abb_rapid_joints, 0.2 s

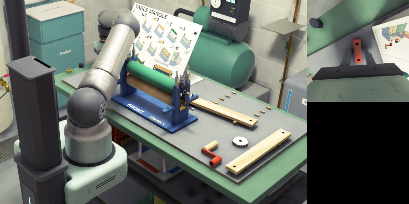R joints -25 68 49 57 -47 72 -3, 519 491 27, 0 0 -100, 93 -36 0, 40. Torso joints 526. Base. Camera -645 -963 904, 62 61 -50, 71 -70 2
MoveAbsJ [-25.2,67.9,48.6,56.9,-46.7,72.0,-2.5], vmax, fine, tool0;
g_MoveTo 39.7;
Set_torso [525.6];
Set_base [0.0,0.0,0.0];

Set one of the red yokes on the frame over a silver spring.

g_MoveTo 0.0;
Set_base [0.0,-0.1,0.0];
